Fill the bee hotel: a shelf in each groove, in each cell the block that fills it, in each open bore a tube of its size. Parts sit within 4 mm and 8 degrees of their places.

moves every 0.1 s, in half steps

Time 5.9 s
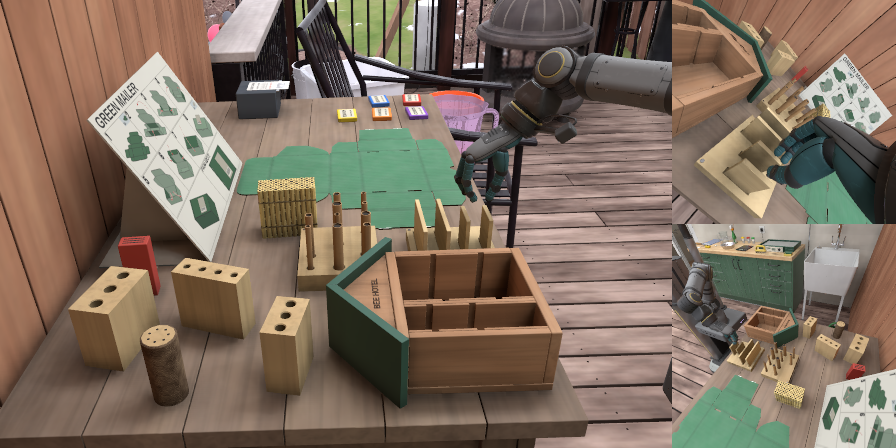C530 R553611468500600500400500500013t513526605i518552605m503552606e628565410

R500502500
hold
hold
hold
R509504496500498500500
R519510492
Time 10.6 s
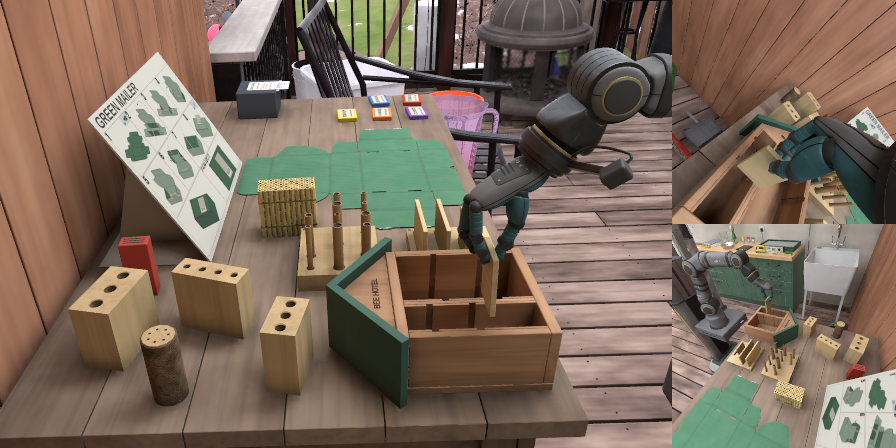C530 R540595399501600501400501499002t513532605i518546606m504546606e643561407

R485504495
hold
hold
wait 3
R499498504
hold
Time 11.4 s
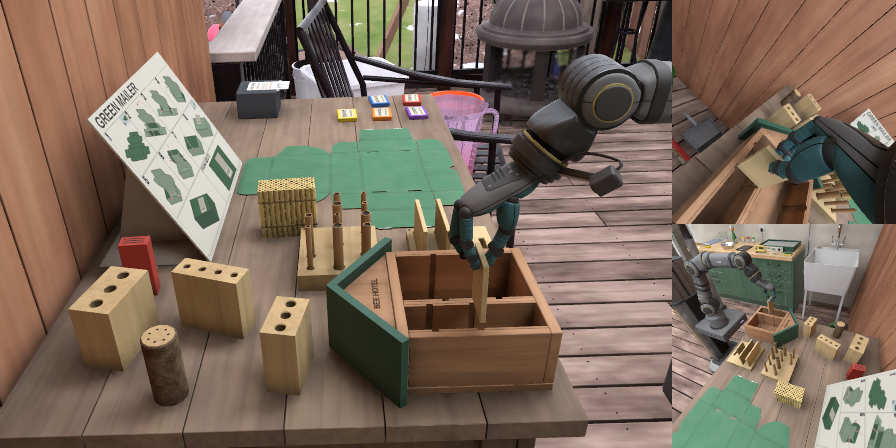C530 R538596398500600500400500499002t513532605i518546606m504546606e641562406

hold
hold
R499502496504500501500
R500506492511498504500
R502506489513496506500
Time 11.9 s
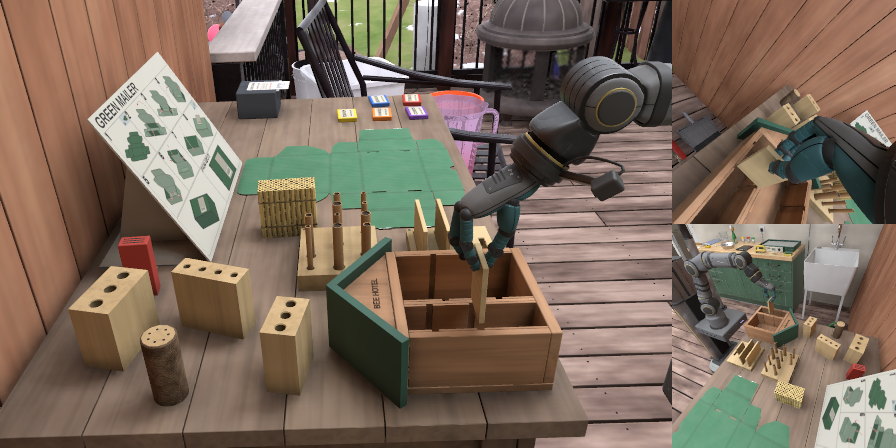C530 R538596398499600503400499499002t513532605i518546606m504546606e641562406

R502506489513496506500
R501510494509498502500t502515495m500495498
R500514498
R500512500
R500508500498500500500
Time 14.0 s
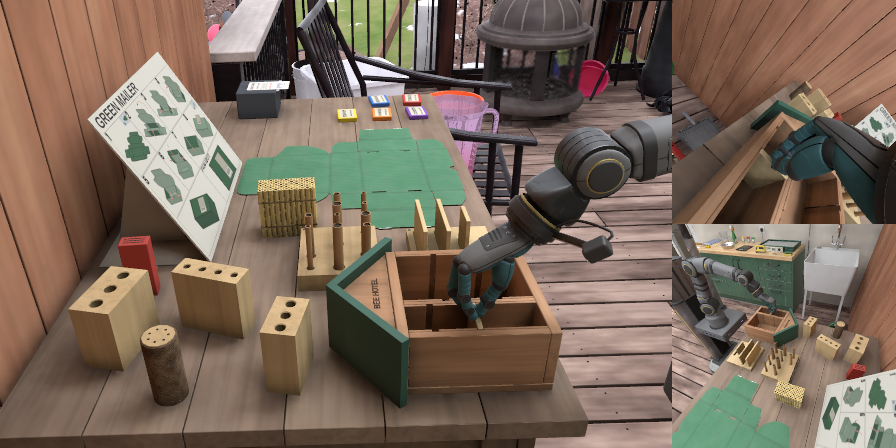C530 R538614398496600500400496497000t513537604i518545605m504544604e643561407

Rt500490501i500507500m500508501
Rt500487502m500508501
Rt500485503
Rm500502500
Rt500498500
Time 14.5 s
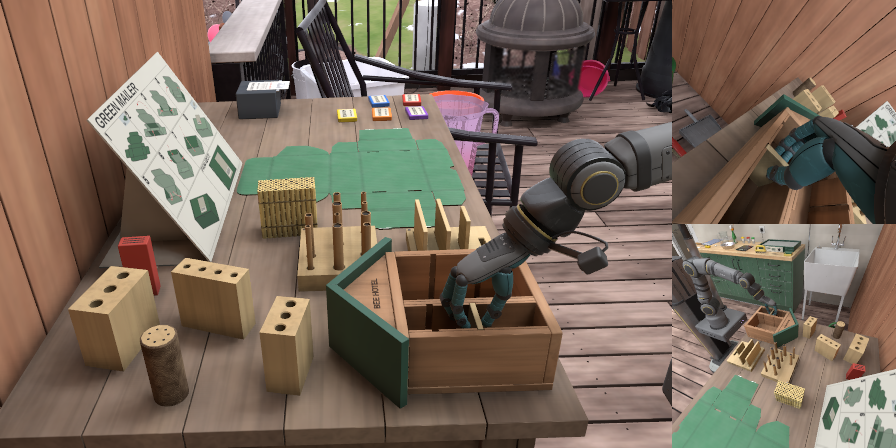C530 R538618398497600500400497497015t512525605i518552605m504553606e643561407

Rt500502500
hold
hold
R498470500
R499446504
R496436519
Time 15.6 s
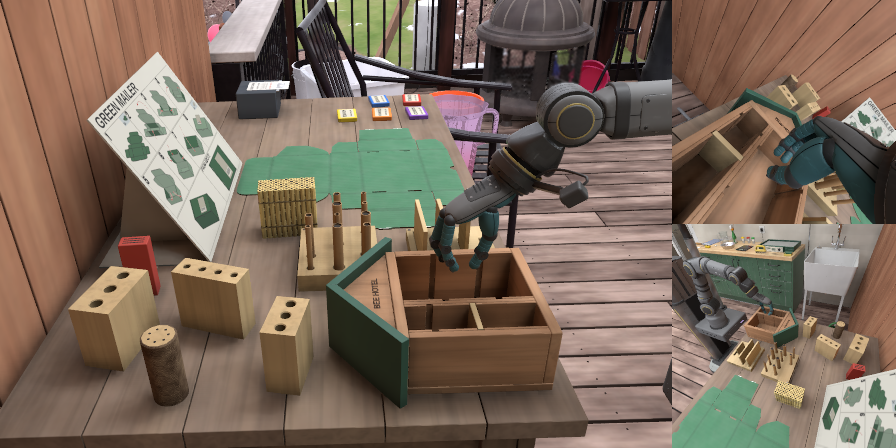C530 R536606413498600500400498498014t512526605i518552605m504553605e640562408

R505502640
R513506638
R523508638500502498500
R530512635
R538516631
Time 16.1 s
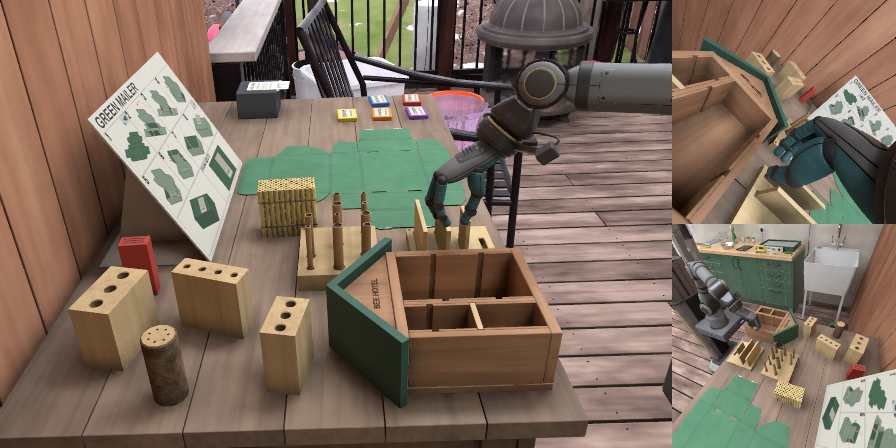C530 R539607446499600500400499499014t512526605i518552605m504553605e635563412

R542520624
R540526600502502498500
R533528573
R518520539
R508510519
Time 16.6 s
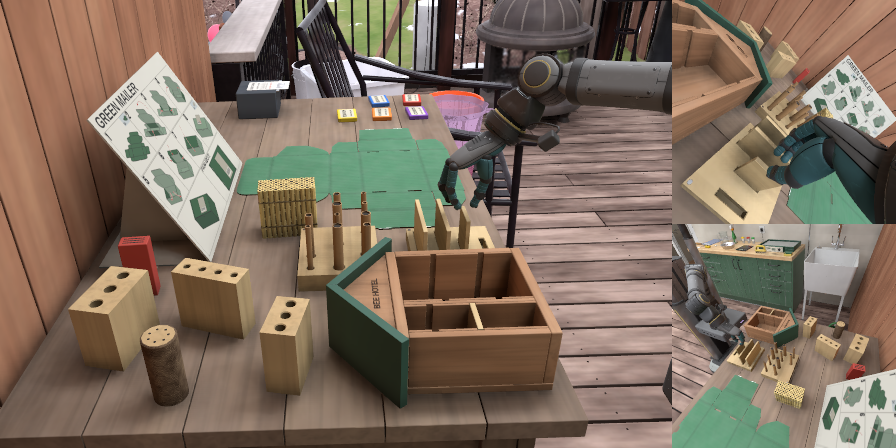C530 R547613466500600500400500499014t512526605i518552605m504553605e632565417

hold
R500500500
hold
hold
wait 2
R500500498
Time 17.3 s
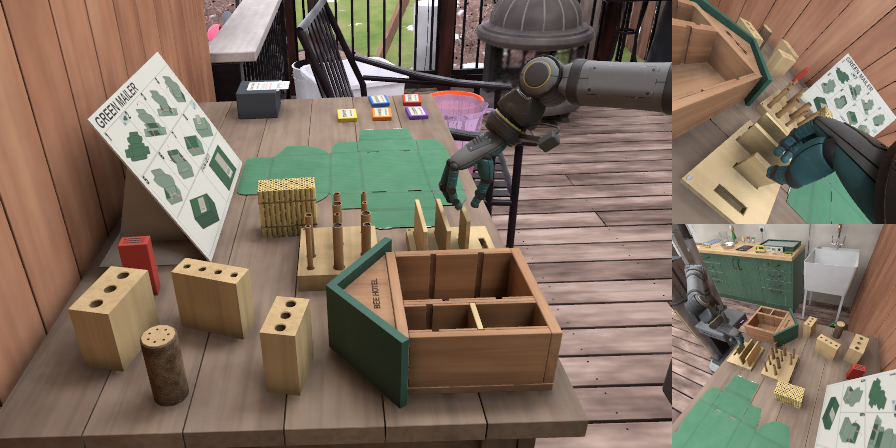C530 R547613467500600500400500500014t512526605i518552605m504553605e632565417

hold
hold
hold
R500512502500498500500
R501524504
R500534502
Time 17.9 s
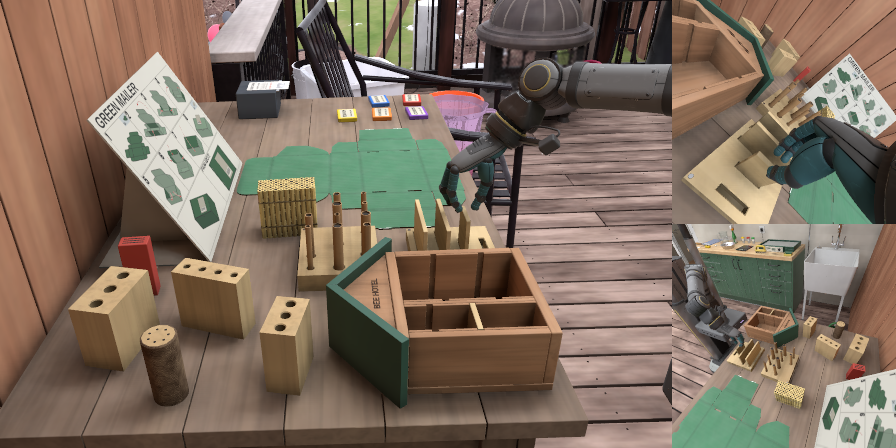C530 R548615466500600500400500499014t512526605i518552605m504553605e632565417

R500534500
R500524500
hold
hold
Rt500504500i500498500m500497500
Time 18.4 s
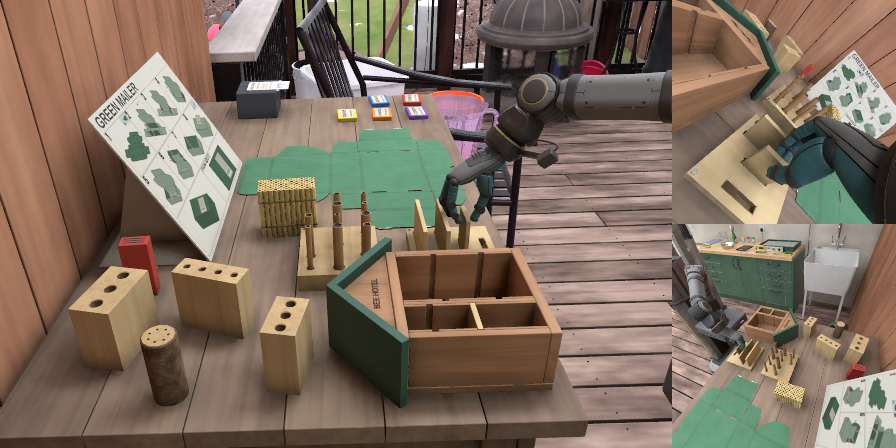C530 R548619467500600500400500499014t512526605i518552605m504553605e631565417

Rt500506500i500496500m500495500
Rt500506500m500495500
Rt500506500i499496500m500495500
Ri499496500m500495500
Rt500503499i500499500m500499499
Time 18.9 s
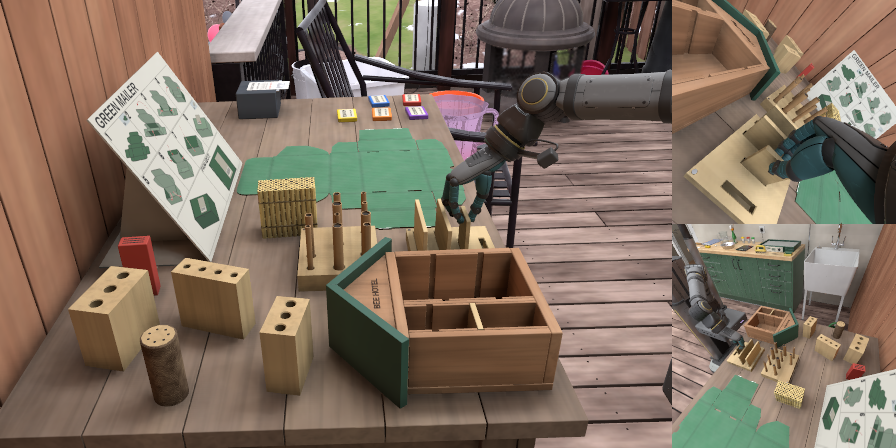C530 R548619467500600500400500499004t512531606i518548606m504548606e631565417

Rt501508497i500497498m500498498
Rt501513495i500494498m500497498
Rt502515494i499492497m500495498
hold
Rt501513495i499491496m500494497
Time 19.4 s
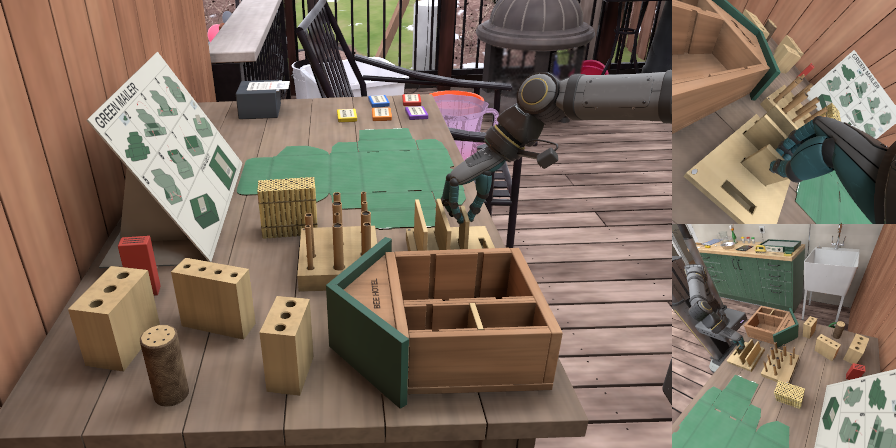C530 R548619467500600500400500499002t513533604i518548605m504548605e631565417

hold
hold
hold
R498472500
R497444496
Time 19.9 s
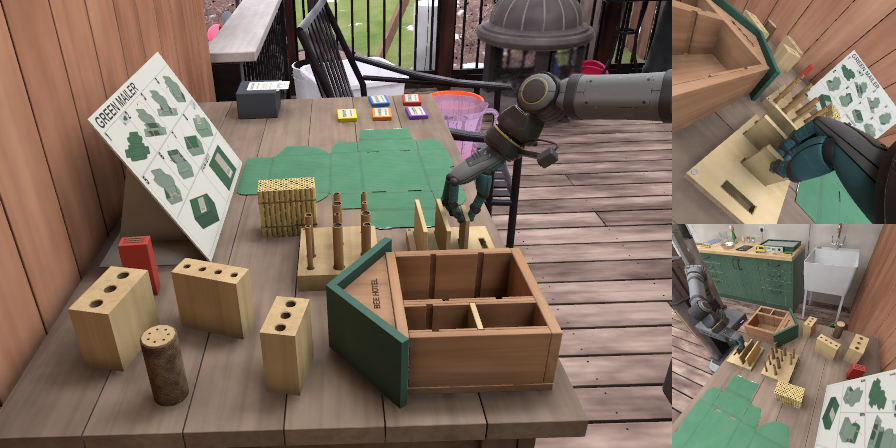C530 R548619467500600500400500499002t513533604i517548605m503548605e631565417

R492418479
R486408458
R476412431
R471424414
R466438399
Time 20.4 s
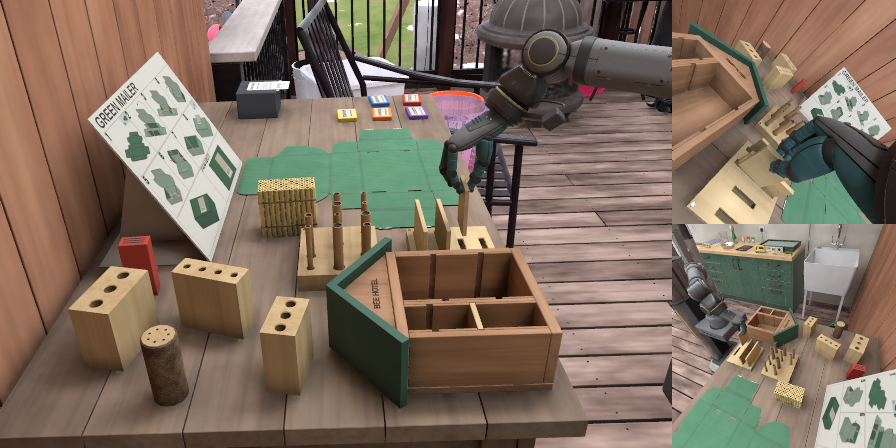C530 R545602458500600500400500499002t513533604i517548605m503548605e633564415

R465450393
R462462389
R461470385
R459478384
R459484382e484504470
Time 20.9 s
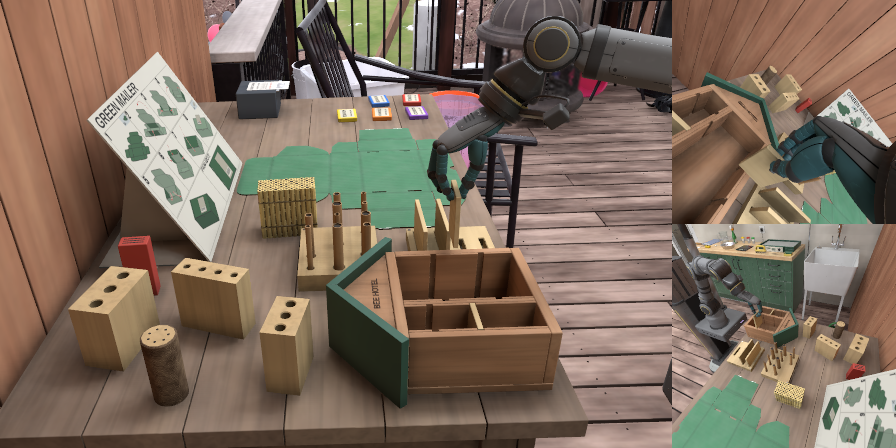C530 R537592434500600500400500499002t513533604i517548605m503548605e634563410

R459490384e479506467
R461496383e477508466
R461506383
R462514389
R471524414
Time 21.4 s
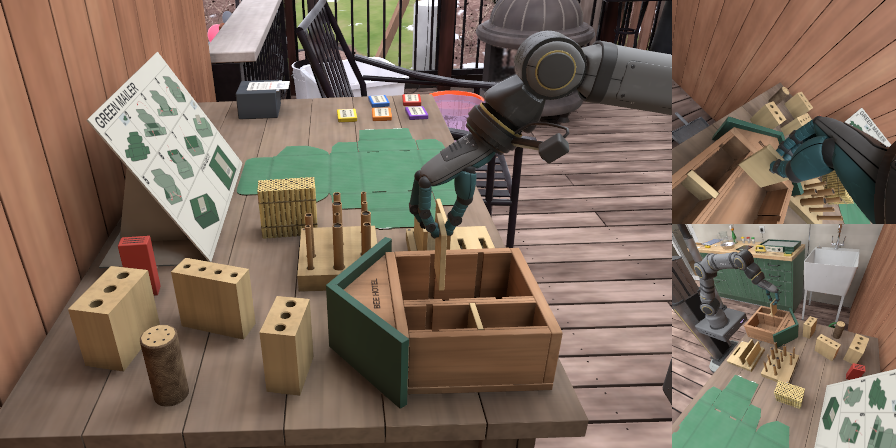C530 R528591408500600500400500499002t513533604i517548605m503548605e628566403

R480528441
R490522471t500513495m500495498
hold
hold
hold
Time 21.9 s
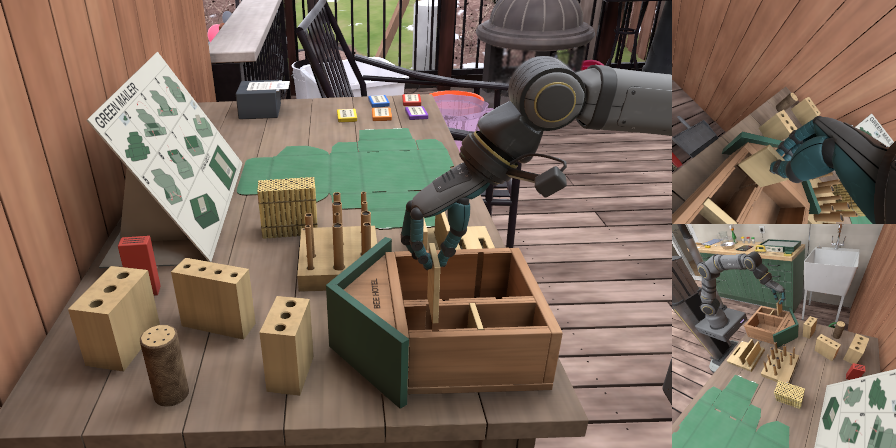C530 R524595398500600500400500499002t512533604i517548605m503548605e627566401

hold
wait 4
R500502498506500501500
R501504494513500502500
R500506490515498501500
R500506490513498502500
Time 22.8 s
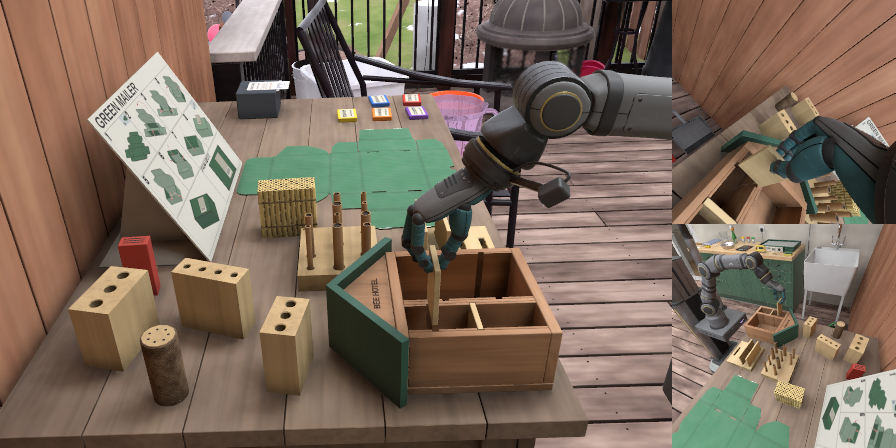C530 R525596397499600507400499498002t512533604i517548605m503548605e628566400

R501510494508498500500
R502514498
R500512500
R500510498498500500500
R499510506490500500500
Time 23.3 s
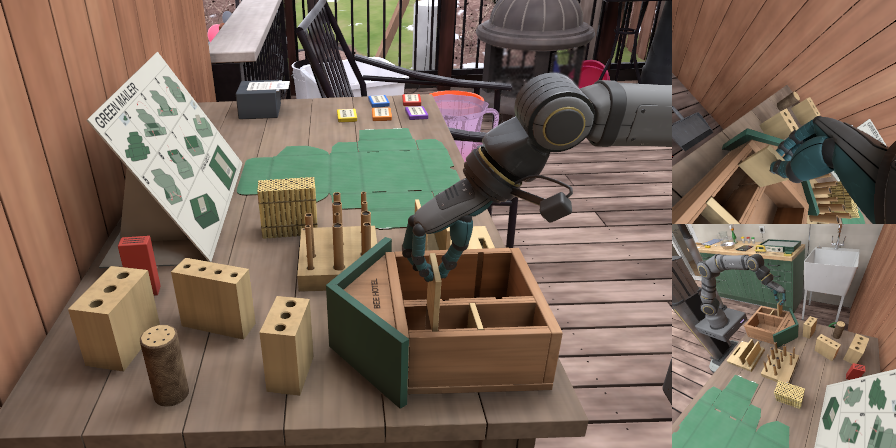C530 R525598396499600509400499498002t512533604i517548605m503548605e628566399

R499510515482500500500
R499508516482500501500
hold
hold
hold
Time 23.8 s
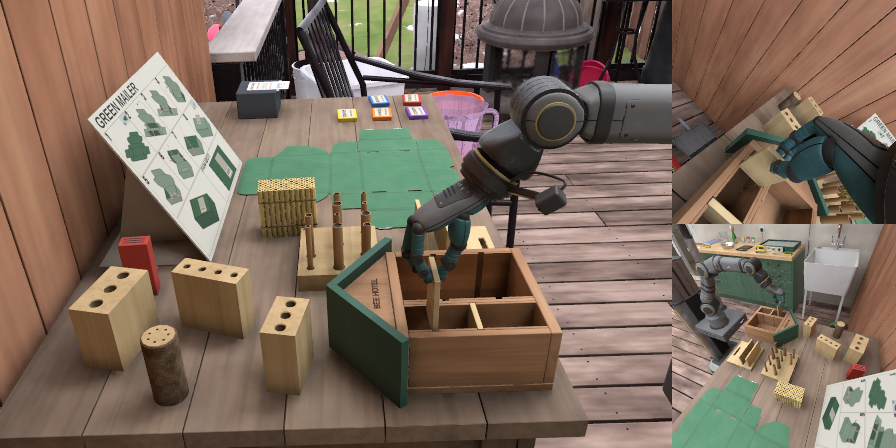C530 R525600398498600500400498498002t512533604i517548605m503548605e629565401

R500526500
R500554500
R500578500502500498500
R500584502
R500570502
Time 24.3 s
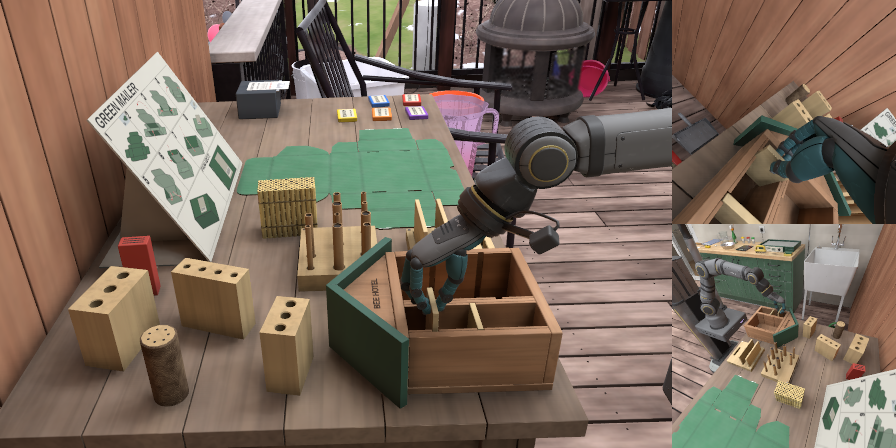C530 R525611398499600500400499498002t512533604i517548605m503548605e630565401

R500550502t500510497i500494498m501496499
R500526502t500503499i500498499m500499499
Rt500499500i500501500m500501500
Rt500499500i500501500
Rt500499500i500502500m500502500
Rt500498500i500503500m500503500
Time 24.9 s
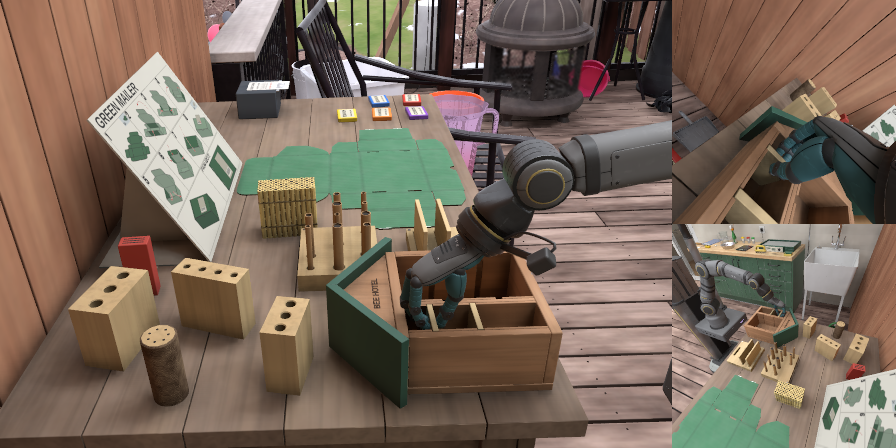C530 R525618398499600501400499498006t512531605i517549605m503549605e629565401

Rt500496500i500504500m500504500
Rt500496500m500502500
Rt501497500i500501500m500501500
Ri500499500
Rm500501500
hold
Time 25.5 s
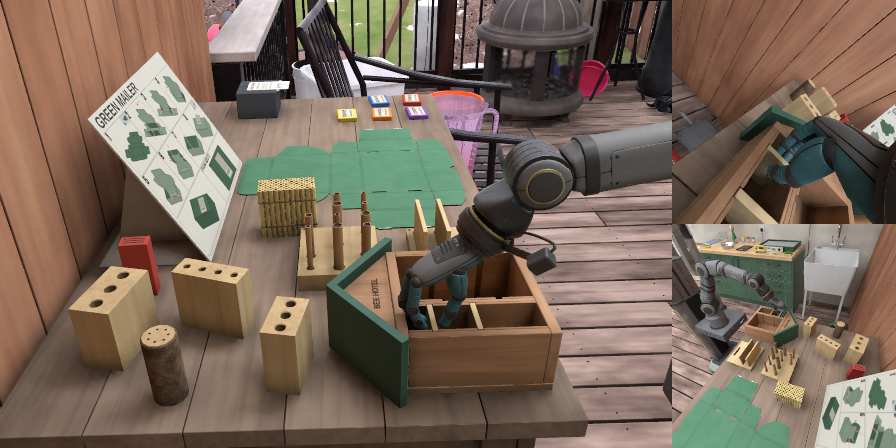C530 R525618398499600501400499498013t512526605i517552605m503552605e629565401

hold
R498474500m500502500
R499448504
R504438522m500501500
R509448545i500501500m500499500
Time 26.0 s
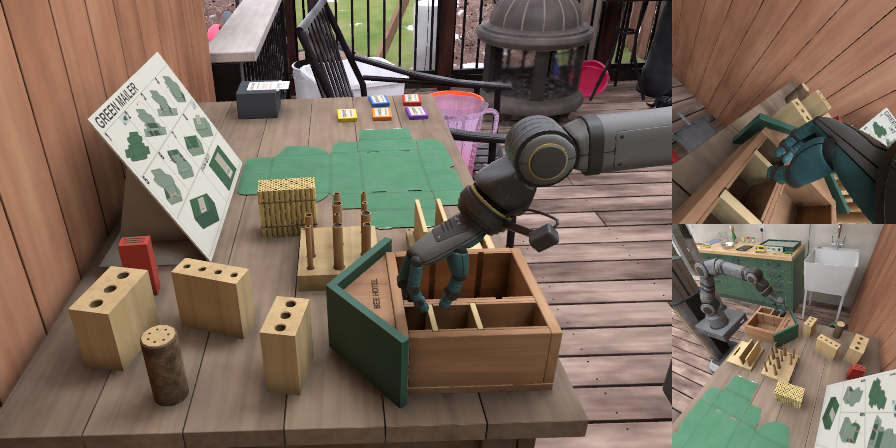C530 R525610400499600501400499498014t512526605i517552605m503554605e630565401

R515466579
R521480608
R525490628
R526496634
R526500635
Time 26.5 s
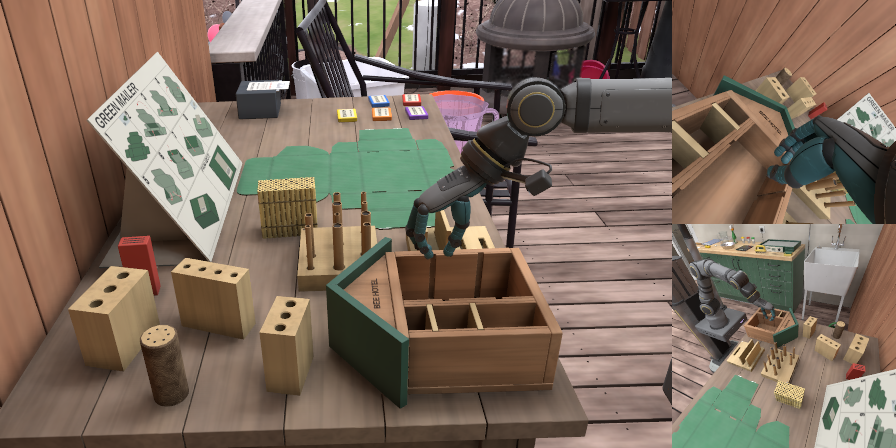C530 R529607421499600500400499498014t512526605i517553605m503553605e632564407

R526504635500502498500
R524508636
R524510636
R526516634
R525520628
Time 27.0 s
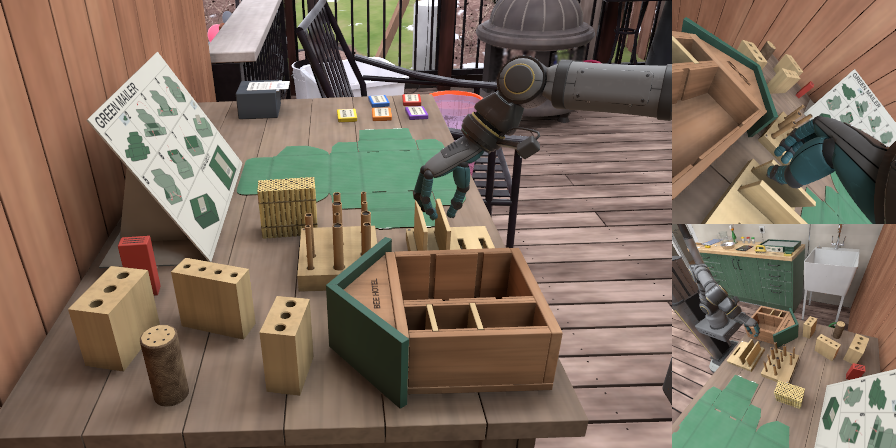C530 R536609454500600500400500499014t512526605i517553605m503553605e628566414

R520524604500502500500
R515526577
R508520543
hold
R501502504500500500500
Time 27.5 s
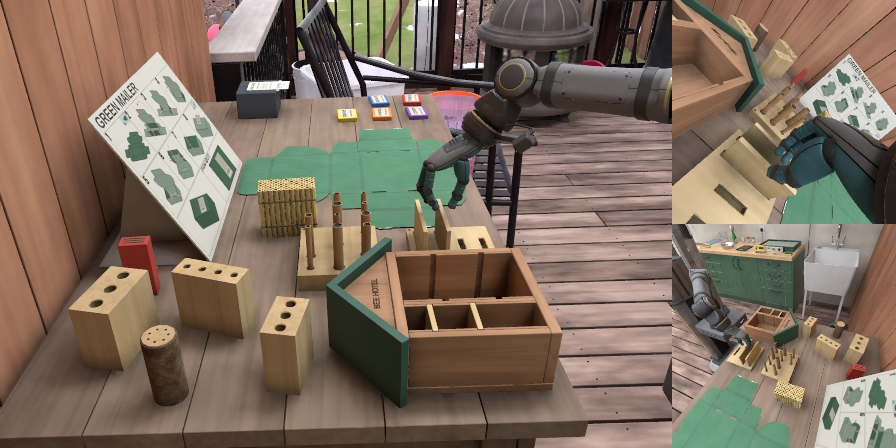C530 R538613466500600500400500499014t512526605i517553605m503553605e624568419

R500500500
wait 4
R498500498
hold
hold
hold
R502510500
R504522501
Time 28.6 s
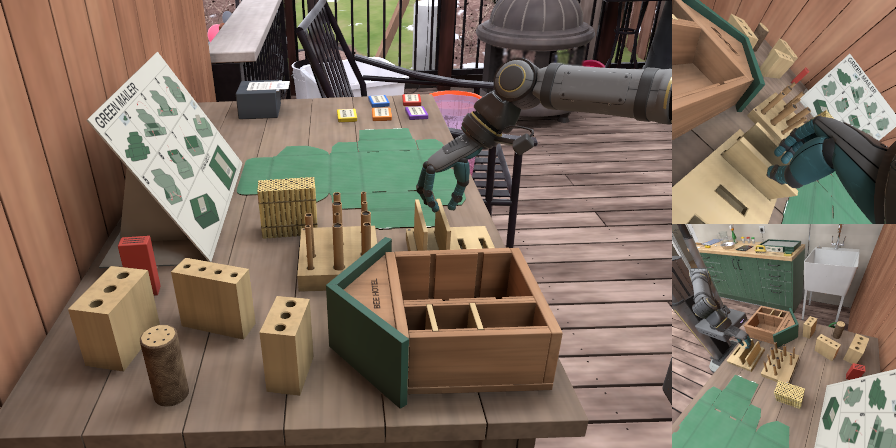C530 R538614466500600500400500499014t512526605i517553605m503553605e624568419

R502532502
R500532502
R500524500e493504495
hold
hold
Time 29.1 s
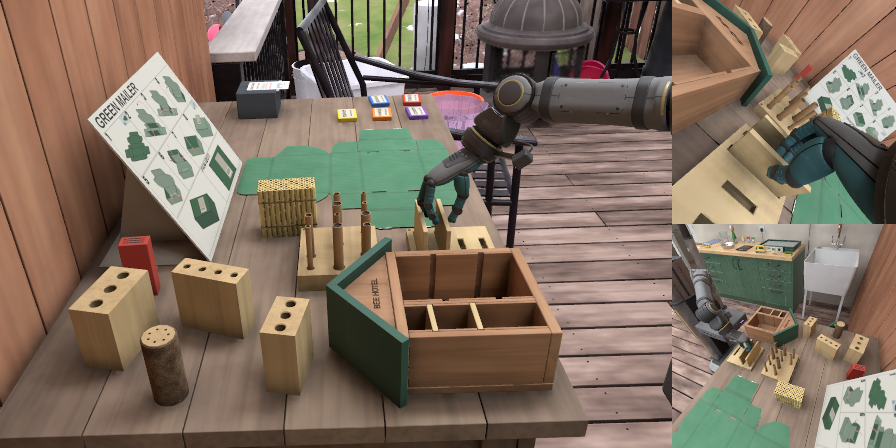C530 R539619466500600500400500499014t512526605i517553605m503553605e624568419

Rt500504499i500499500m500498500
Rt500506499i500497500m500495500
Rt500505500
Rt500503500i500496500m500495500
Rt500500501i500496500m501500500
